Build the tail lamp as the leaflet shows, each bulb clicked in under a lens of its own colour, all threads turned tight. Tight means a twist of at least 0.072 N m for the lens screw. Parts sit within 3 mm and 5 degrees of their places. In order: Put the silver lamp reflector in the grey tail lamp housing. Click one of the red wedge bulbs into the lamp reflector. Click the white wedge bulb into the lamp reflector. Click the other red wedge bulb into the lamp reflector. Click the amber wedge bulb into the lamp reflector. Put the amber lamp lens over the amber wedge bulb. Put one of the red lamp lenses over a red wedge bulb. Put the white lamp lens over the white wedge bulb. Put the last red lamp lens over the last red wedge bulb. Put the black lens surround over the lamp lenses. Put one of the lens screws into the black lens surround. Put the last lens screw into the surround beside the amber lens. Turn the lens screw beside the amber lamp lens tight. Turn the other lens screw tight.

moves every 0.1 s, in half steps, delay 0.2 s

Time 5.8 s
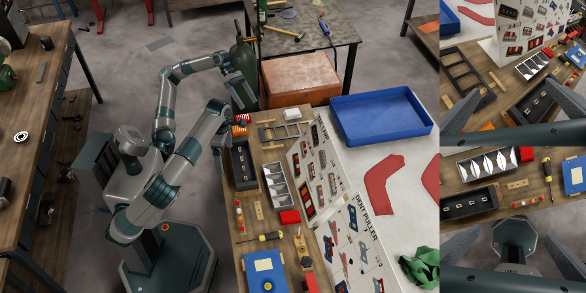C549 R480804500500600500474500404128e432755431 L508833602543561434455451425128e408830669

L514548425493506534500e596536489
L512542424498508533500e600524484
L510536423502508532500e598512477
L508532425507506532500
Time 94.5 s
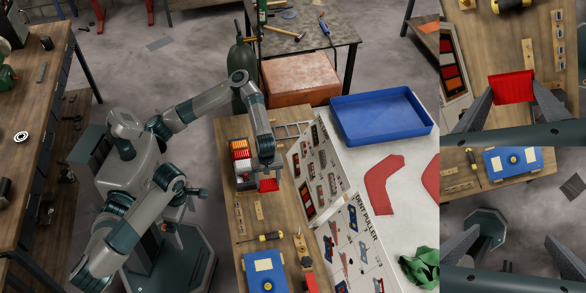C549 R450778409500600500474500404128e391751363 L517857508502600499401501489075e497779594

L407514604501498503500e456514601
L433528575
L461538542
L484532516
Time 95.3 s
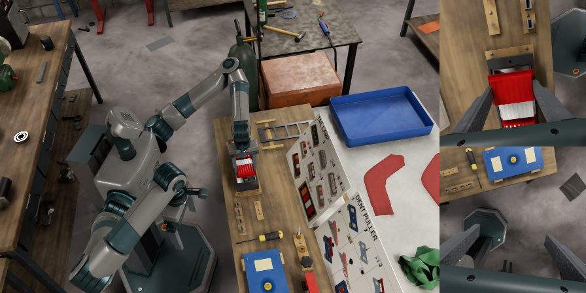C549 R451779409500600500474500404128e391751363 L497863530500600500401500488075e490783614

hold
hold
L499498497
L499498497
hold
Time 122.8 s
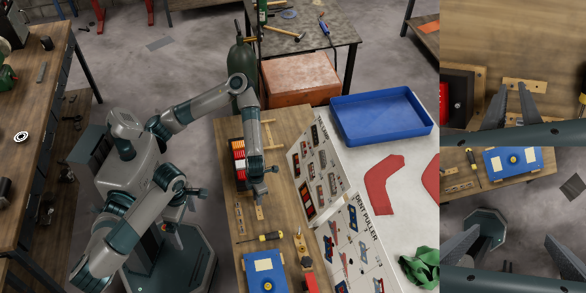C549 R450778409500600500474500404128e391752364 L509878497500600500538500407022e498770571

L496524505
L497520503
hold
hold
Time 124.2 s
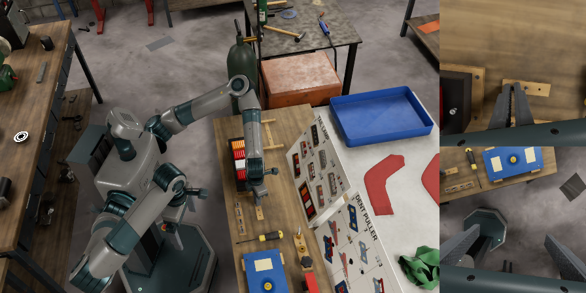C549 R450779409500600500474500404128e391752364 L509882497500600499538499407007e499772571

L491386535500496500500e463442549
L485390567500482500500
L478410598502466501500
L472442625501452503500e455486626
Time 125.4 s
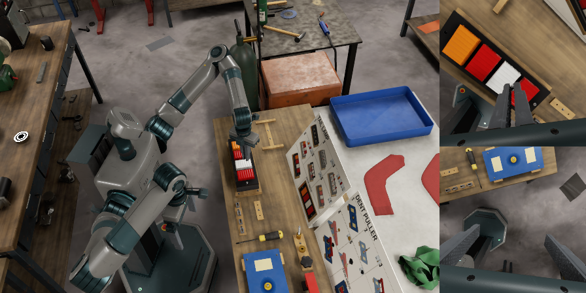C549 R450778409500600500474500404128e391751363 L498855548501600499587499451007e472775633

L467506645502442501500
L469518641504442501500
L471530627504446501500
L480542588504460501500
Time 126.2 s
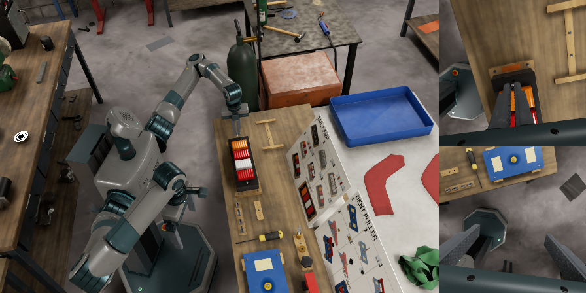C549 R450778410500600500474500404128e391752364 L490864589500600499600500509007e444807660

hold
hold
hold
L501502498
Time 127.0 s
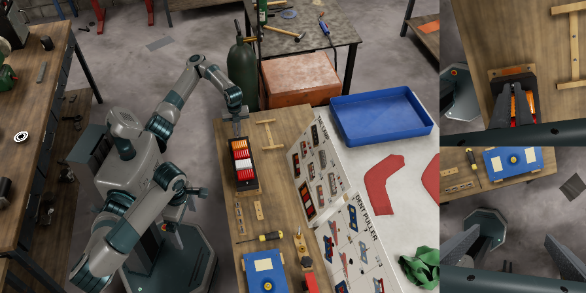C549 R450778410500600500474500404128e391752364 L490866588500600500599500510007e445806660

L496510501
L496508501
L498508499
hold
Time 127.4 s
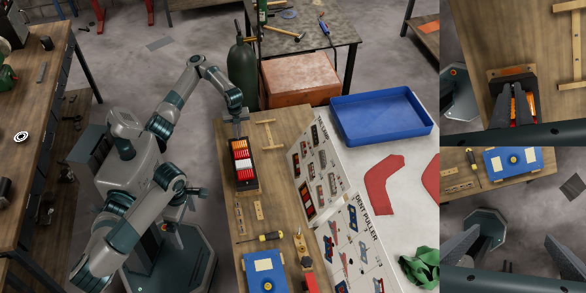C549 R450778410500600500474500404128e391752364 L490868589500600499599500510007e444808660

L498502499
hold
hold
hold
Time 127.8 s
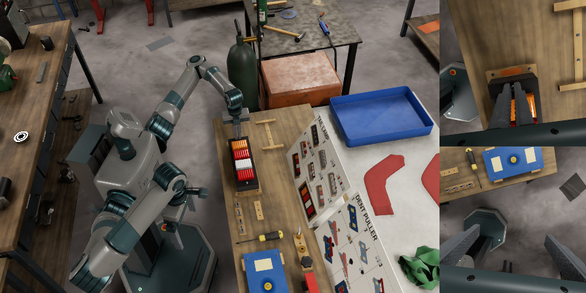C549 R450778410500600500474500404128e391752364 L490869589500600499599500510007e444808660

hold
L496496499
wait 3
L498504499
L498510499500508500500
L498510499500542500500
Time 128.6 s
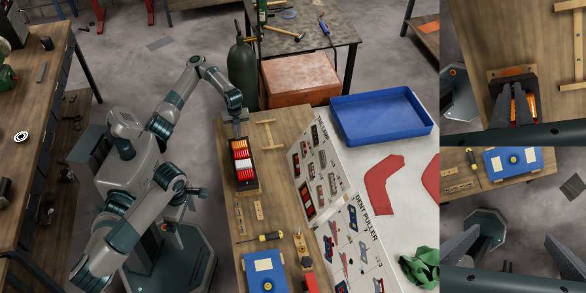C549 R450778410500600500474500404128e391752364 L490869588500600499600500510007e444808660

L498504499501584498500
L496498499501614498500
L496498499501628498500
L496498499500632500500
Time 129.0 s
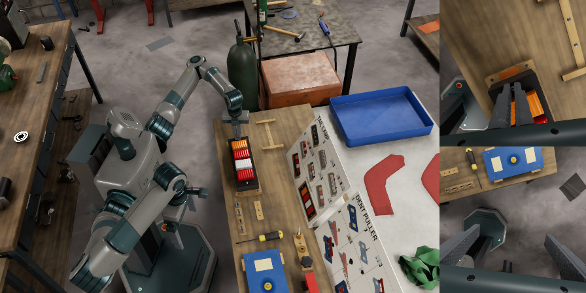C549 R450778410500600500474500404128e391752364 L490871589500600499595499468007e444809660

L496498499500636500500
L496498499500636500500
L496498499500636500500
L496498499501634498500
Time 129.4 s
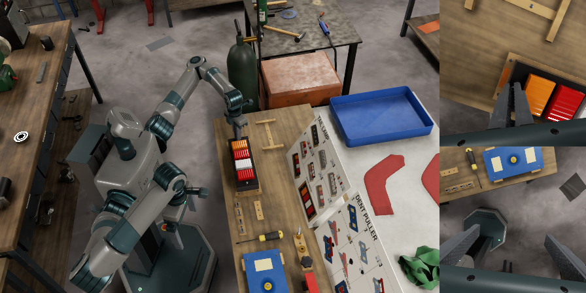C549 R450778410500600500474500404128e391752364 L490871589500600499540499408007e444810660

L496498499501636498500
L496498499501636498500
L496498499500636500500
L496498499502634501500
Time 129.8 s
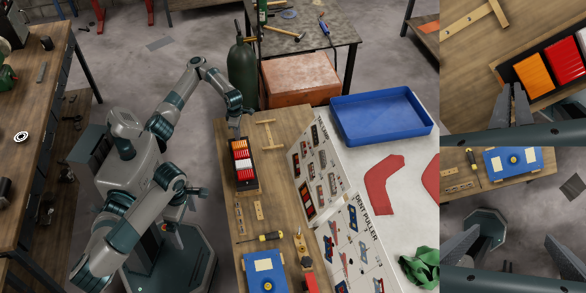C549 R450778410500600500474500404128e391752364 L490871589501600499458500409007e444810661

L496498499503634499500e503492497
L496498499501636498500
L496498499500636500500
L496498499500636500500
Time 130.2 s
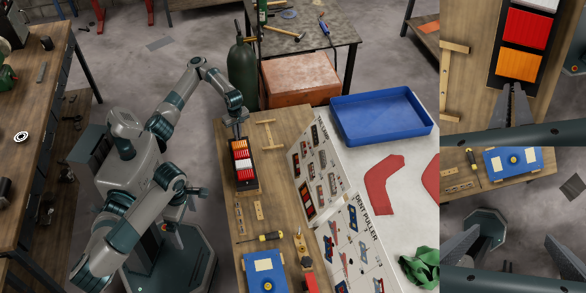C549 R450778410500600500474500404128e391751363 L490871589500600500404500471007e444810660

L496498499500636500500
L496498499500636500500
L496498499500636500500
L496498499500636500500e501494498
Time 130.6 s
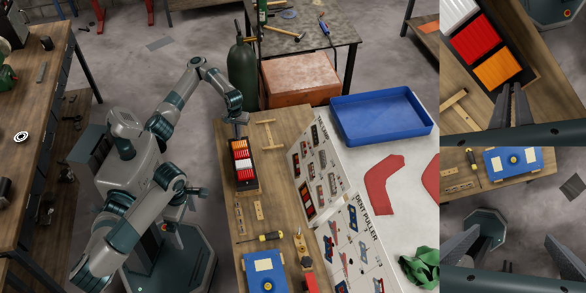C549 R450778410500600500474500404128e391751363 L490871589500600500415500553007e445810660

L496498499500634500500
L496498499501634498500
L496498499501636498500
L498498499500636500500
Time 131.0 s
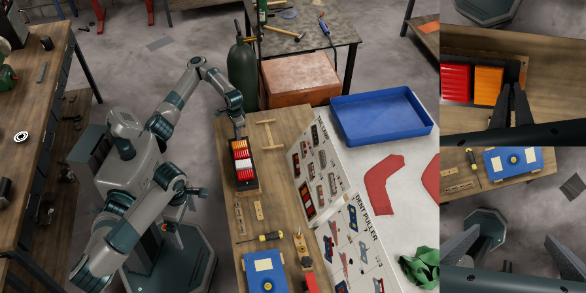C549 R450778410500600500474500404128e391751363 L490871589500600500483500599007e445810660

L497498501500606500500
L497498501500560500500
hold
hold
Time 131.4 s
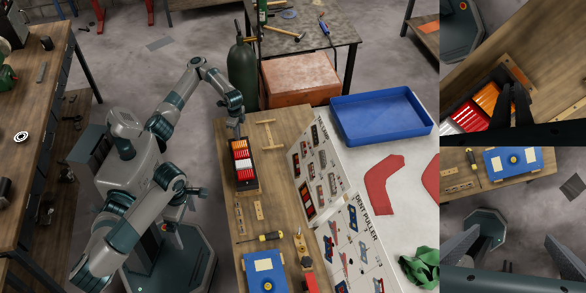C549 R450778409500600500474500404128e391751363 L490871589500600500548500588007e444811660

hold
L498496499500500500510
L498496499500500500506
hold
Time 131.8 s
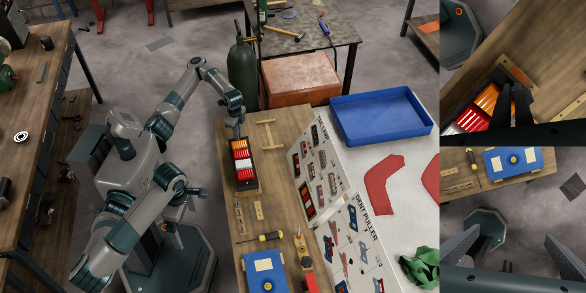C549 R450778409500600500474500404128e391751363 L490871589501600499550500587012e444811661

L498492499500484500500
L498482499500460500500
L496480499500426500500
L496486499500396500500e501488496
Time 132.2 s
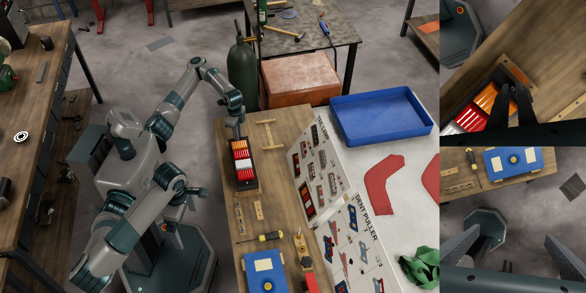C549 R450778410500600500474500404128e391751363 L490869589500600499541501591013e444810660

L496492499500378500500
L498496499500370500500
L496498499499368502500
L498498499499366502500
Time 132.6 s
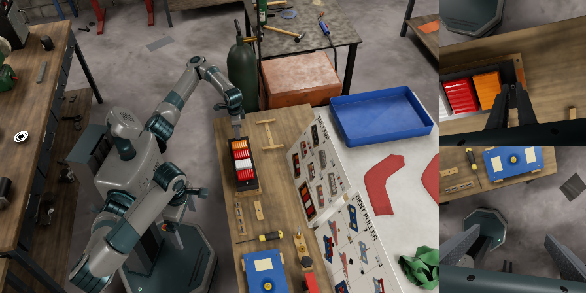C549 R450778410500600500474500404128e391752364 L490868589501600500473501596013e444809660

L498498499499366502500
L498498499500366500500
L498498499500368500500
L496498499500368500500e501494498
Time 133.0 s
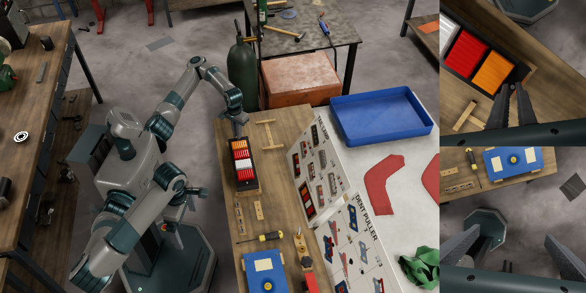C549 R450778410500600500474500404128e391752364 L490868588500600499410500545013e445810660

L498498499500368500500
L498498499500366500500
L498498499499366502500
L498498499499368502500
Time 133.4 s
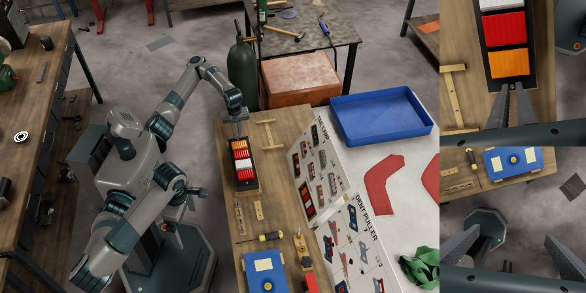C549 R450778410500600500474500404128e391751363 L490868588501600500407500464013e444809660

L498498499499368502500
L498498499500368500500
L498498499500366500500e501494498
L498498499500366500500
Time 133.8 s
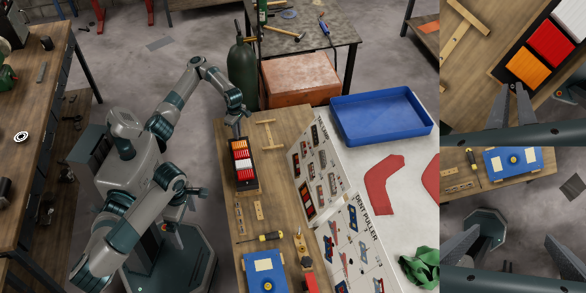C549 R450778410500600500474500404128e391751363 L490868588500600500463500407013e445810660

L498498499500366500500
L496498499500368500500
L498498499500368500500
L498498499498368499500
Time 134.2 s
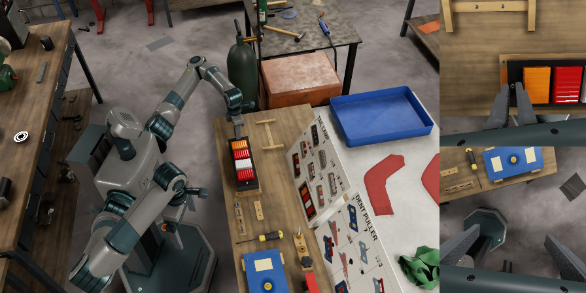C549 R450778410500600500474500404128e391752364 L490868588500600500544500410013e445809660

L498504499498380499500e498498499
L498516499498400499500
L498518499500432500500
hold
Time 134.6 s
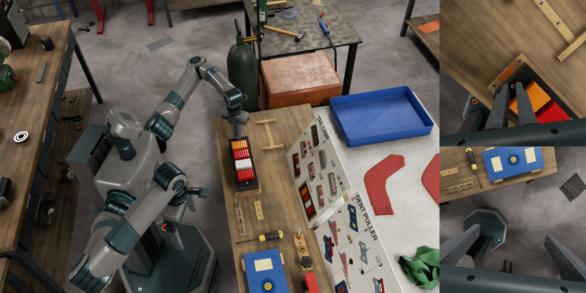C549 R450778410500600500474500404128e391751363 L490869588501600500594499465013e444809660

L498502499500488500500
hold
hold
L498498499500500500487
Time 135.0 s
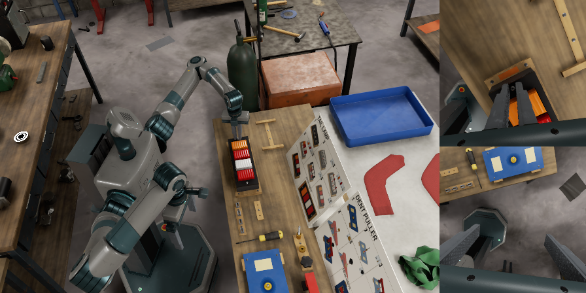C549 R450778410500600500474500404128e391751363 L490871588500600500598500479013e444810660

hold
L496498499500508500500
L496498499500548500500
L496498499500592500500
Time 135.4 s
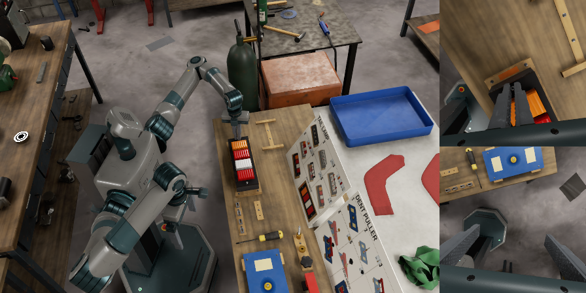C549 R450778410500600500474500404128e391751363 L490871588500600500598500478007e445810660

L498500499500622500500
L498500499500632500500
L498500499500636500500e501494498
L498500499500636500500
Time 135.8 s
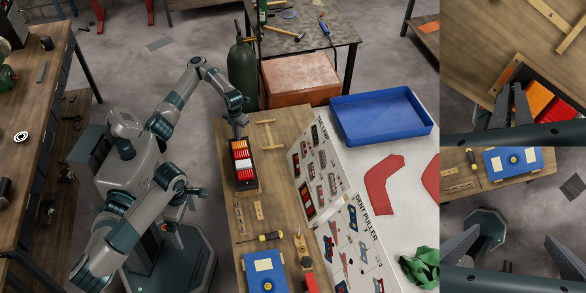C549 R450778410500600500474500404128e391751363 L490871588500600500564500423007e445810660

L498498499500636500500
L498498499501636498500
L498498499501636498500
L498498499501636498500
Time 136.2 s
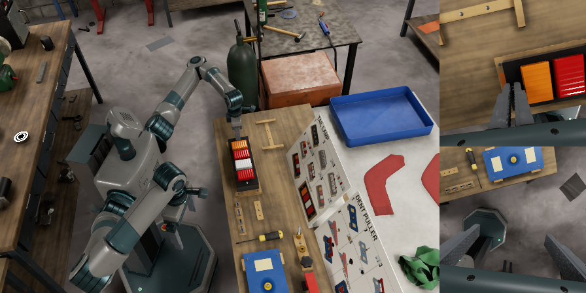C549 R450778410500600500474500404128e391752364 L490871589500600499485499401007e444810660

L496498499500636500500
L496498499500636500500
L496498499500634500500e503496497
L496498499501634498500
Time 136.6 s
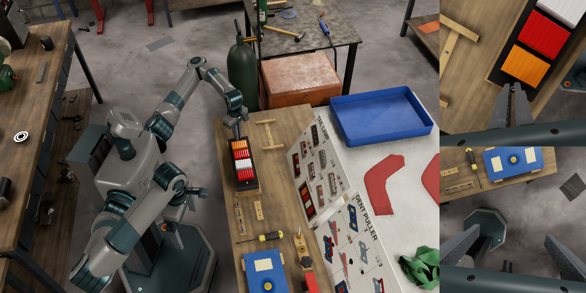C549 R450778410500600500474500404128e391752364 L490871589500600500416500446007e445810660

L496498499501636498500
L496498499500636500500
L496500499500636500500e501496498
L496498499500636500500
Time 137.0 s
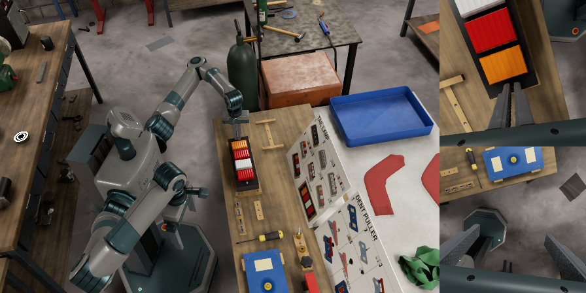C549 R450778410500600500474500404128e391751363 L490871589500600500404500527007e445810660

L496498499500636500500
L496498499500636500500
L496500499500636500500
L496498499500636500500
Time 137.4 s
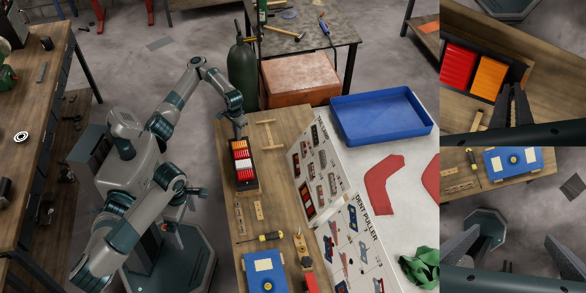C549 R450778410500600500474500404128e391752363 L490871589500600500457500590007e445810660

L496498499500634500500e498492499
L496498499500634500500
L497498501500632500500
L497498501500598500500
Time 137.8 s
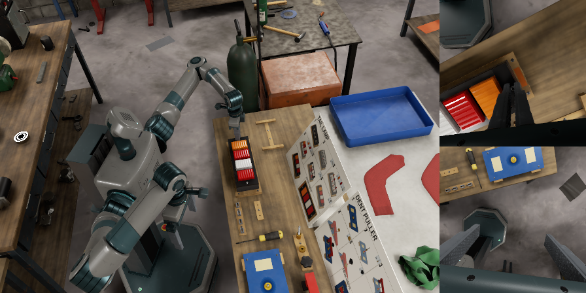C549 R450778410500600500474500404128e391751363 L490871588500600500538500592007e444810660

L497498501500552500500
hold
hold
hold
